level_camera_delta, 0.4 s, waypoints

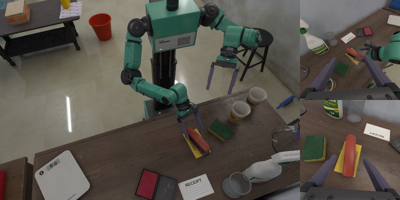R 172 857 394, 36 75 -55, -84 0 -55, 80. L 261 641 489, -24 69 -68, -95 0 32, 80. Camera 936, -5 82 57, 100 6 0

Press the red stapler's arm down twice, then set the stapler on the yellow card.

R490444516500500500500 L500500500500500500500
